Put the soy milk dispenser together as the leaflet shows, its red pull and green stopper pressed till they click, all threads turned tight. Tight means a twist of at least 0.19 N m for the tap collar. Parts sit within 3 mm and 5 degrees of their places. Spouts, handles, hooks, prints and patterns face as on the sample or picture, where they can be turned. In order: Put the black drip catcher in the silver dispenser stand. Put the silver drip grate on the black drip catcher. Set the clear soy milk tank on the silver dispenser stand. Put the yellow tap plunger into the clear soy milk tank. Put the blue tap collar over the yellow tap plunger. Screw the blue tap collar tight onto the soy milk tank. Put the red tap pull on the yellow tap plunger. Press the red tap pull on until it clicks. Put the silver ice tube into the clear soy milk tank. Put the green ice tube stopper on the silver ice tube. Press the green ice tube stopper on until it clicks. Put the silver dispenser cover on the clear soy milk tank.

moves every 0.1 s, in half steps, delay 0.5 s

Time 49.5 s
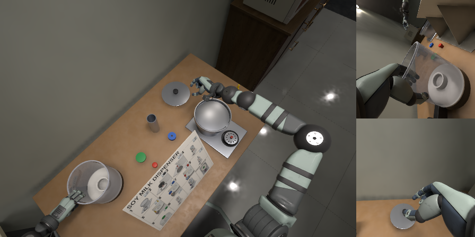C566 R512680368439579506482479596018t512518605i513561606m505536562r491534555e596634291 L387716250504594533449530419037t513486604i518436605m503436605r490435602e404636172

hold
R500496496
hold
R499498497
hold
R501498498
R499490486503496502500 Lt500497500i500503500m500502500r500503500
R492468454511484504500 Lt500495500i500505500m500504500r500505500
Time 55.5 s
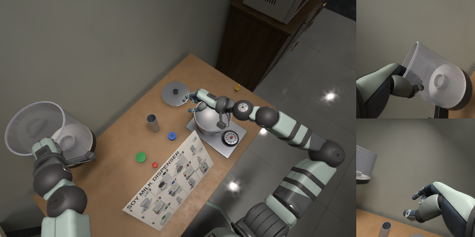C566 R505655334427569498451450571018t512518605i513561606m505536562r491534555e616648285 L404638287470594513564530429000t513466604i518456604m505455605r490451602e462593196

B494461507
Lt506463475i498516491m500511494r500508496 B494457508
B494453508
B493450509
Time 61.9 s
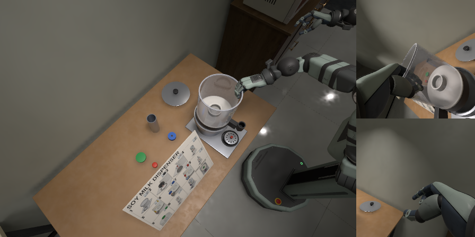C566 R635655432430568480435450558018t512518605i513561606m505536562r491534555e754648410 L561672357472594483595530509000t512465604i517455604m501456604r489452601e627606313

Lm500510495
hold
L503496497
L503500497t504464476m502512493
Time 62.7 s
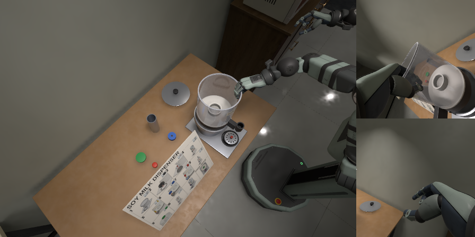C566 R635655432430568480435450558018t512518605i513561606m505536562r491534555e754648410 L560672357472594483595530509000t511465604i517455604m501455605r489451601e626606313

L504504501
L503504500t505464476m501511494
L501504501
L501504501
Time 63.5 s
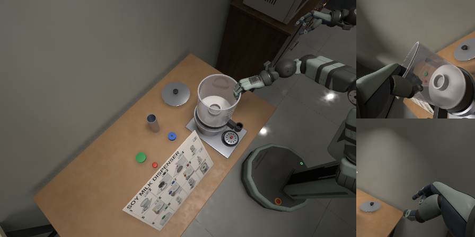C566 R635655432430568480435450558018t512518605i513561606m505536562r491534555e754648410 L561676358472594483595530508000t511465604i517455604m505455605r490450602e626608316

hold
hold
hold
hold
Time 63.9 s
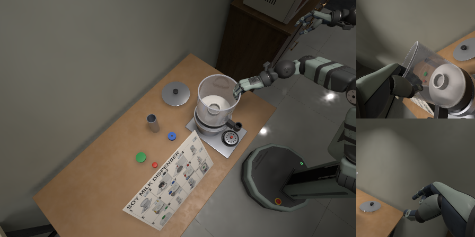C566 R636655432430568480435450558018t512518605i513561606m505536562r491534555e754648410 L561678359472594483595530508000t512465604i517455604m505455605r490450601e626609316

L503490500
L503488500e494504503
Le493504502
hold
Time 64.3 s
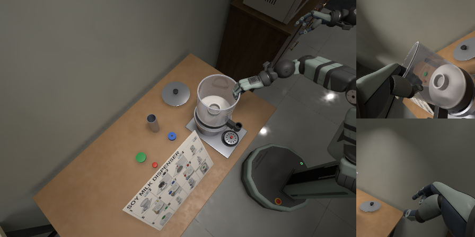C566 R635655432430568480435450558018t512518605i513561606m505536562r491534555e754648410 L561677359472594483595530508000t511465604i517455604m505455605r490450602e626608316

Lt506464476m499510494r501509496
L503494497
hold
hold
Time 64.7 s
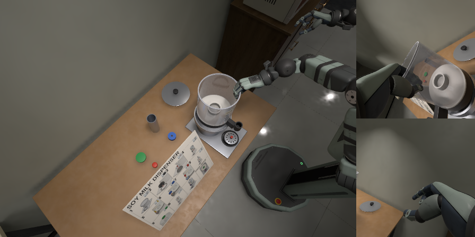C566 R635655432430568480435450558018t512518605i513561606m505536562r491534555e754648410 L561676359472594483595530509000t511465604i517455604m505455605r490450602e624608316

hold
Lm502511494
L501494499e484508502
Le473510499
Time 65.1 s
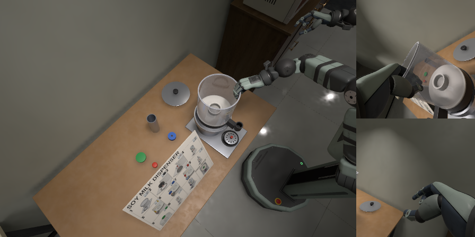C566 R635655432430568480435450558018t512518605i513561606m505536562r491534555e754648410 L561677359472594483595530509000t511465604i517455604m502455605r490451601e624609316

L503498494500496506500m498509495
L504500493502490510500
L505502491500490508500
L504504493500494506500t506464476i499516491m501511494e510510512
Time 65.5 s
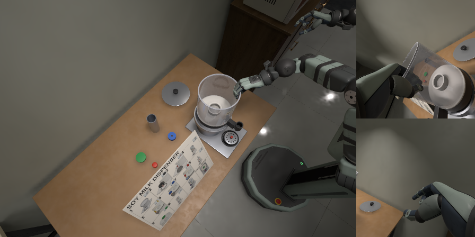C566 R635655432430568480435450558018t512518605i513561606m505536562r491534555e754648410 L561676359472594483595530508000t512465604i517455604m506456605r490451601e623609316

L501504496e507508510
L500504497e504506507
L501506496m498509495e502506507
L501494496
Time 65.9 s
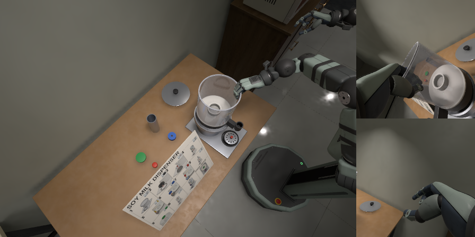C566 R635655432430568480435450558018t512518605i513561606m505536562r491534555e754648410 L562677359470594482594532514000t512465604i517455604m503455605r490451601e622611317

hold
hold
Lt507464476i499516492m501511494r501509496
hold
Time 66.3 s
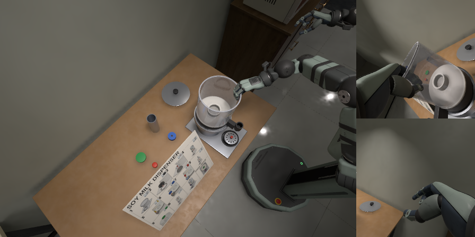C566 R635655432430568480435450558018t512518605i513561606m505536562r491534555e754648410 L562679358470594482593533515000t512465604i518455604m506456605r490451601e623611318

hold
L504488493
L507482493e513494498
L505484494e513496501
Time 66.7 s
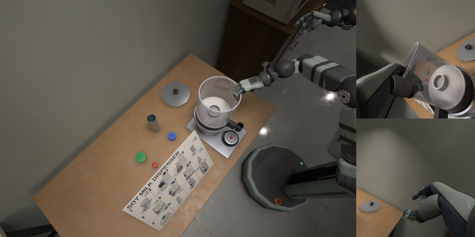C566 R635655432430568480435450558018t512518605i513561606m505536562r491534555e754648410 L561678359470594482593533515000t512466604i517455604m502455605r490451601e623611318

Le507502504
hold
hold
hold
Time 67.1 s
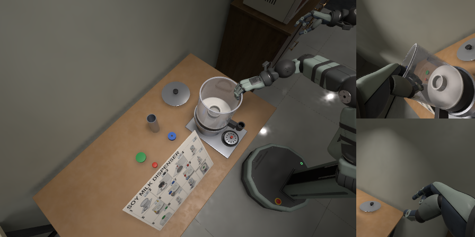C566 R635655432430568480435450558018t512518605i513561606m505536562r491534555e754648410 L562677358470594483593533515000t513466604i517455604m501456605r490453601e623610317

hold
Lt505463475i499517491m503511493
hold
L501494496497502503500
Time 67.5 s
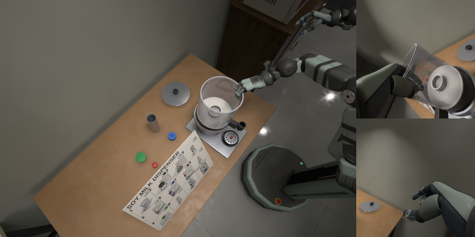C566 R635655432430568480435450558018t512518605i513561606m505536562r491534555e754648410 L562677358470594483593533515000t513466604i517455604m501456605r490453601e624610317

L500496497499510501500
L498496496499516499500
L500500494499514499500
L501502496499508501500
L503504497
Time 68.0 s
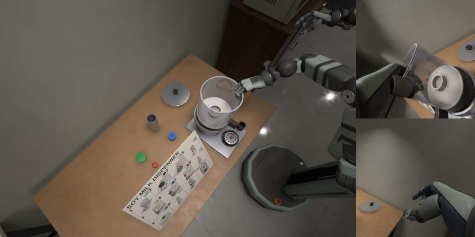C566 R635655432430568480435450558018t512518605i513561606m505536562r491534555e754648410 L562677358470594483593533514000t513466604i518455604m502456605r490453601e624610317

L503506497
L501506496
L501506496
L501506496
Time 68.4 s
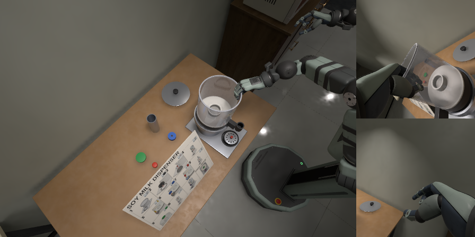C566 R635655431430568480435450558018t512518605i513561606m505536562r491534555e754648410 L562678358471594485595530505000t513466604i518455604m502456605r490453601e622607314

L501506496
L501506496
L501506496
L501506499
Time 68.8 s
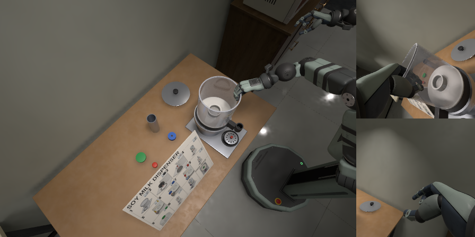C566 R635655432430568480435450558018t512518605i513561606m505536562r491534555e754648410 L562680358471594485595530505000t513465604i518455604m502456605r490453601e621608314

L503506497
L501494496
L500494497
hold
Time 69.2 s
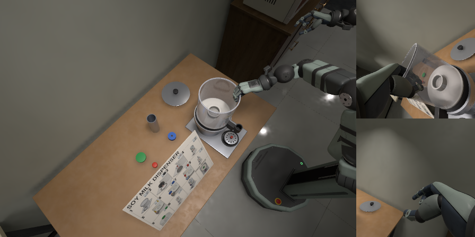C566 R635655432430568480435450558018t512518605i513561606m505536562r491534555e754648410 L562682358470594485595531505000t513465604i518455604m502456605r490453601e621609315

hold
hold
hold
L501500496501500499500t502474487i499511495m502508496r500504498
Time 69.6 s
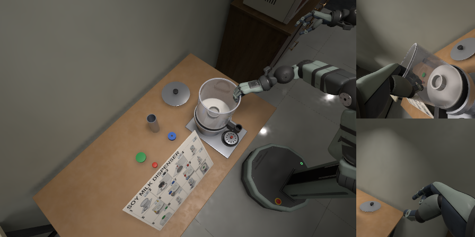C566 R635655432430568480435450558018t512518605i513561606m505536562r491534555e754648410 L562682358470594485595531505000t513465604i518455604m502456605r490453601e621609315

Lt500494498i500503499m501502499r500501500
Lt500501500i500499500m499500500r500499500
Lm499499500
Lt500500499i500499500r500499500
Lt500500499m500499500r500499500
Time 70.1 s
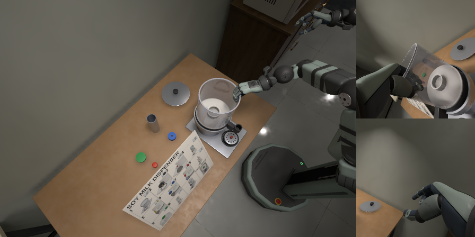C566 R635655432430568480435450558018t512518605i513561606m505536562r491534555e754648410 L562682358472595486595529505000t512466604i517455604m503456605r490452601e620609315

Lt500503500i500497500m500496500r500496500
Lt500509500i500491500m500490499r500494500
Lt500512500i500484500m500489499r500489501
Lt500510501i500485501m501490500r500489501
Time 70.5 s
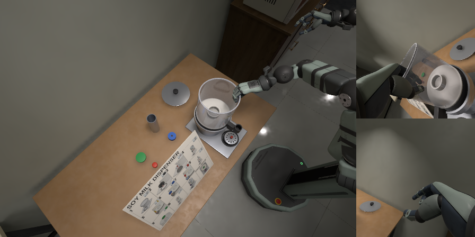C566 R635655432430568480435450558018t512518605i513561606m505536562r491534555e754648410 L562682358471595485595530505002t513468604i517453604m502454605r490451601e620609315

Li500493501r500493501
Li500500501r500498500
Li500503500r500501500
Li500503500r500502500
L500498497
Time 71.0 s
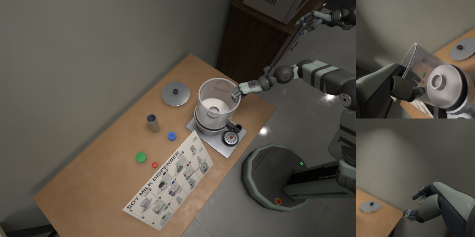C566 R635655432430568480435450558018t512518605i513561606m505536562r491534555e754648410 L562683358471595485595530505022t512477604i518441604m502444604r490442602e620609315

hold
hold
hold
hold
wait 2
